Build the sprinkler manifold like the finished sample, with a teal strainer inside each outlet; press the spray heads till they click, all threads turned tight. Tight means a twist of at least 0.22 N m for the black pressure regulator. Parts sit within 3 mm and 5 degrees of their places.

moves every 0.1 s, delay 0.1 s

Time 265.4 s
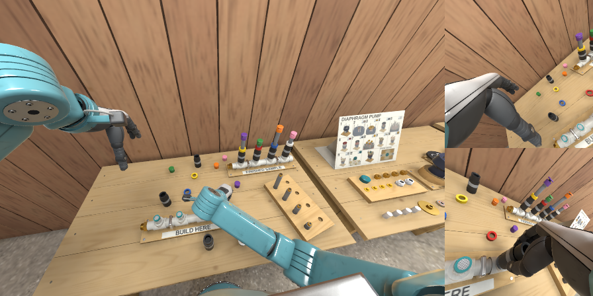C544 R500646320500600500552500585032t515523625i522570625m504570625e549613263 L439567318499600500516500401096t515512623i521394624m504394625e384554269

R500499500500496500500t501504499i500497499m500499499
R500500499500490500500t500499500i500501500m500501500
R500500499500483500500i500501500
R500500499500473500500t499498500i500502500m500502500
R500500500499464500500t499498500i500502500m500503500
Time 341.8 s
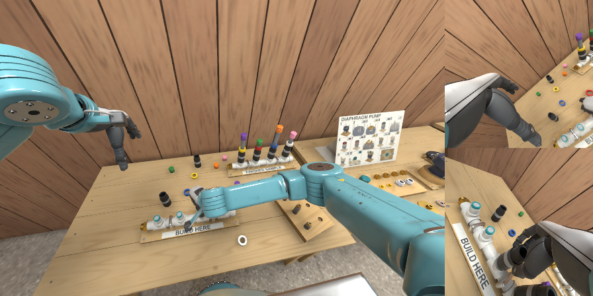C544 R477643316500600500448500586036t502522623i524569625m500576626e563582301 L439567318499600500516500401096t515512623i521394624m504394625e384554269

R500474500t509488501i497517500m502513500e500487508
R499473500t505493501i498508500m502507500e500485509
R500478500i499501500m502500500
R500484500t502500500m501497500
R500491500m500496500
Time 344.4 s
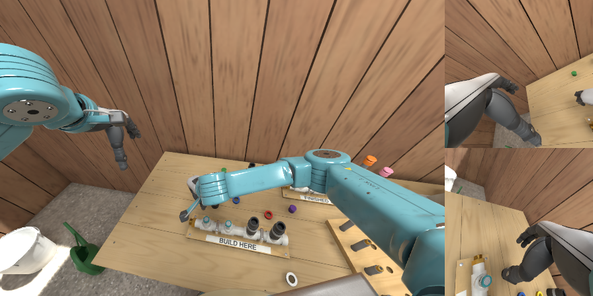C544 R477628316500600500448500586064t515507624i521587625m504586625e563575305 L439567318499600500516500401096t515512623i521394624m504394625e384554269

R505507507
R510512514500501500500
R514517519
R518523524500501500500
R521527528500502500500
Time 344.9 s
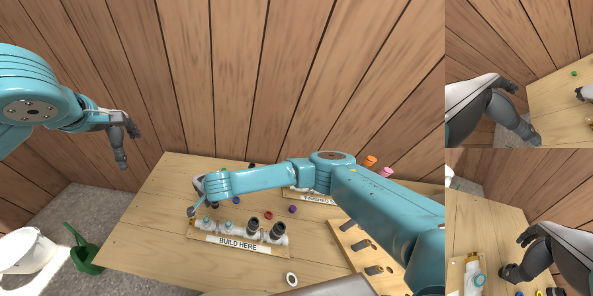C544 R481632321500600500449500586064t515507624i521587625m504586625e567576304 L439567318499600500516500401096t515512623i521394624m504394625e384554269

R519527526
R515525520501501500500e508504496
R509520512501501500500
R504514505
R501507501
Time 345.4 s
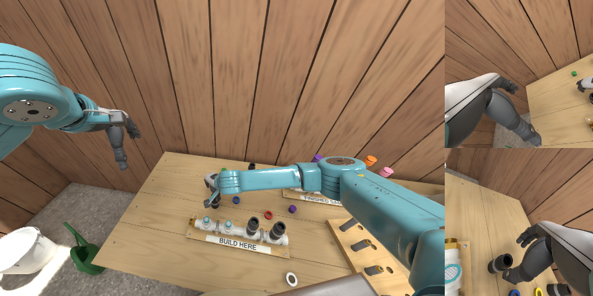C544 R490646333500600500451500587064t515507624i521587625m504586625e573579301 L439567318499600500516500401096t515512623i521394624m504394625e384554269

hold
hold
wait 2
R499500500e500506497
Re502517489
Re502526482
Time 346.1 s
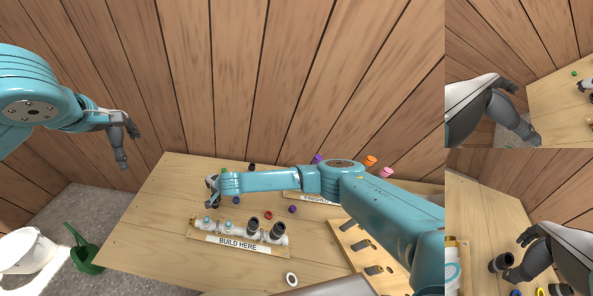C544 R490647333500600500451500587064t515507624i521587625m504586625e573580301 L439567318499600500516500401096t515512623i521394624m504394625e384554269

Re501528479
Re498528477
R500500500e496527476
Re494526475
Re491526475
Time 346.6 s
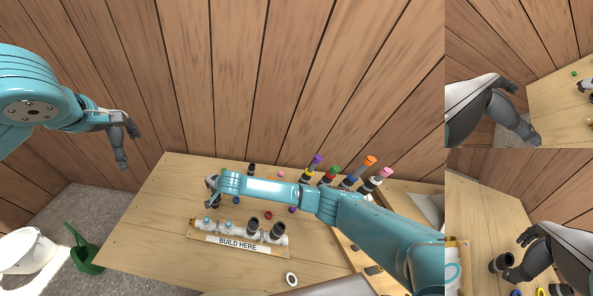C544 R490647333500600500451500587064t515507624i521587625m504586625e572595290 L439567318499600500516500401096t515512623i521394624m504394625e384554269

Re488524474
Re486522473
Re484519474
hold
R500500500
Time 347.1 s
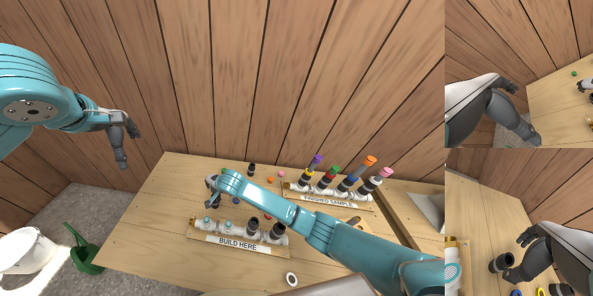C544 R490647333500600500451500587064t515507624i521587625m504586625e566607276 L439567318499600500516500401096t515512623i521394624m504394625e384554269

hold
hold
hold
R500506500t500505500i500495500m500495500
R500513500t500506500i500494500
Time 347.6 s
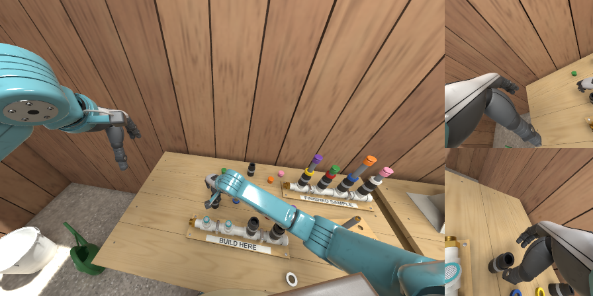C544 R490648333500600500451500587064t515507624i521586625m504586625e565607275 L439567318499600500516500401096t515512623i521394624m504394625e384554269

R500520500t500506500i500494500m500495500
R500524500t500505500i500495500m500495500
R501526500t500504500i500495500m500495500
R501525501t500504500i500495500m500495500
R500520500t500504500i500495500m500495500
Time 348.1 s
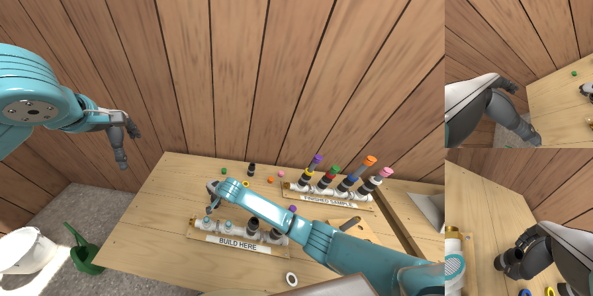C544 R490659333500600500451500587047t515516624i521577625m504578625e564609273 L439567318499600500516500401096t515512623i521394624m504394625e384554269

R500513500t500504500i500496500m500495500
R500506500t500503500i500496500m500495500
Rt500504500i500496500m500495500
Ri500496500m500495500
Rt500500501i500496500m500495500
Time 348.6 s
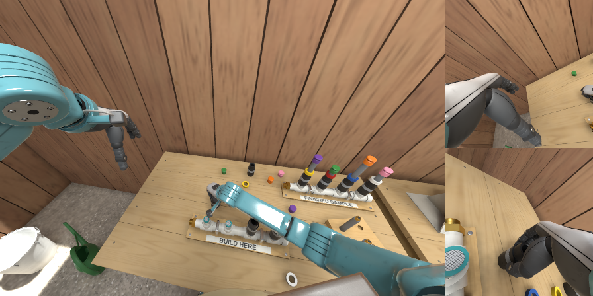C544 R490664333500600500451500587035t515520624i521571625m504570626e563610271 L439567318499600500516500401096t515512623i521394624m504394625e384554269

Rt500502500i500499500m500499500
Rt501509499i500497499m500499499
Rt501514497i500495498m500498498
Rt501513497i500493498m501496498
Rt501513497i500491498m501494498
hold
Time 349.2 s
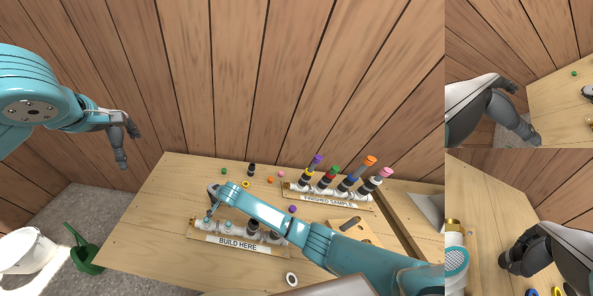C544 R490664333500600500451500587032t516522624i521570625m504569625e563610271 L439567318499600500516500401096t515512623i521394624m504394625e384554269

R500499500m500494499
R500494500500496500500
R500487500500490500500
R500480499500478500500
R499476498499465500500
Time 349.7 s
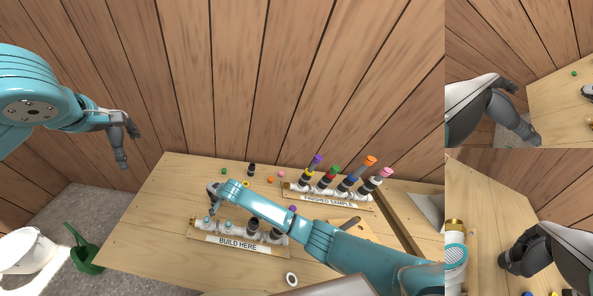C544 R490660333500600500442500582032t516522624i522569625m504569626e565609273 L439567318499600500516500401096t515512623i521394624m504394625e384554269

R499476498499458500500
R500477498500457501500
R500479497500457501500
R499481495499456500500
R498482494499456500500
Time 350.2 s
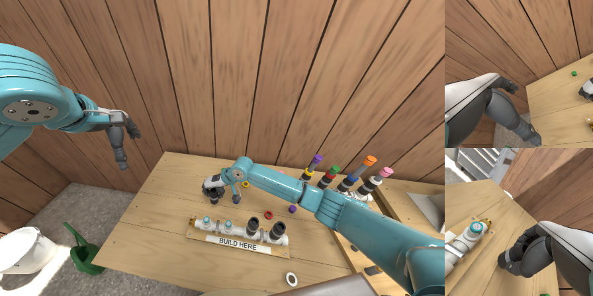C544 R490649331500600501402500520032t516522624i522569625m504569626e574596288 L439567318499600500516500401096t515512623i521394624m504394625e384554269

R497483493499456500500
R497484492500456500500
R497485491500456500500
R497487489499456500500
R497488488499456500500
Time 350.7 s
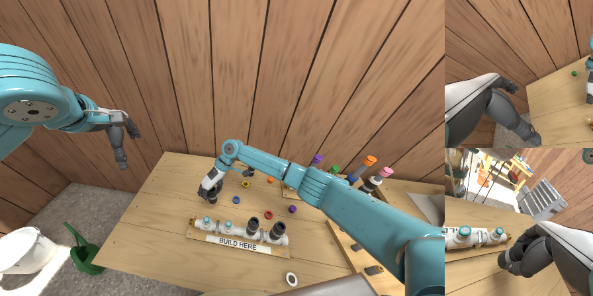C544 R489640327500600500418500442032t516522624i522569625m504569626e562586299 L439567318499600500516500401096t515512623i521394624m504394625e384554269

R496489487500457500500
R496491485500457500500
R496493484500457500500
R495494483500457500500
R495494482501456500500e469482500
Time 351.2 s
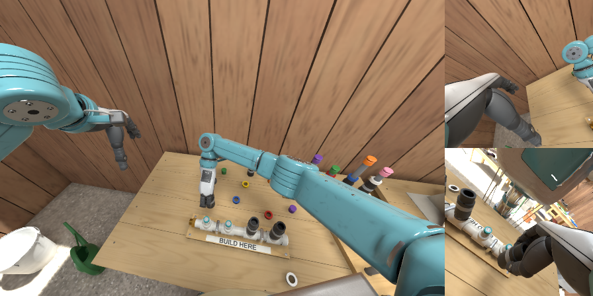C544 R487636319499600499485499401032t516522624i522569625m504569626e543578302 L439567318499600500516500401096t515512623i521394624m504394625e384554269

R494494480501457500500e474477503
R495497478500458499500e477481500
R495501477500462499500e480491496
R496505484500473500500
R498509492500485500500
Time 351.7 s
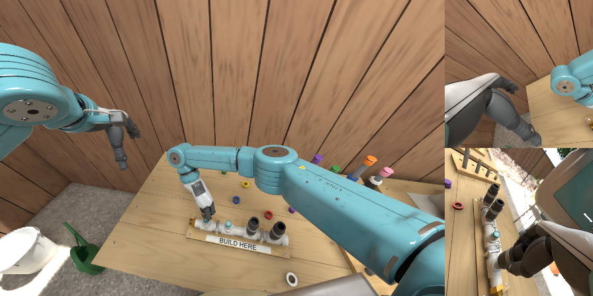C544 R484634308500600500556500417032t516522624i522569625m504569626e530569302 L439567318499600500516500401096t515512623i521394624m504394625e384554269

R500507498499494500500
hold
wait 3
R500500500
hold
hold
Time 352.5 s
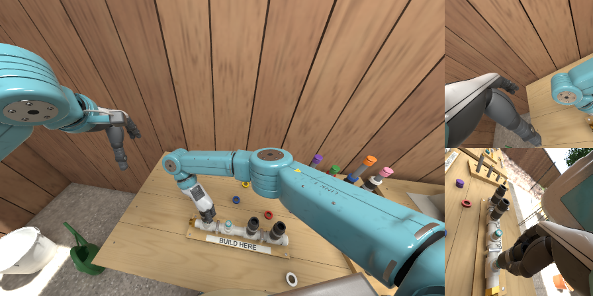C544 R484637307500600499563500422032t516522624i522569625m504569626e527570300 L439567318499600500516500401096t515512623i521394624m504394625e384554269

R500506500500500501500
R500512499
R500513499500500501500
R500511500
R500510500
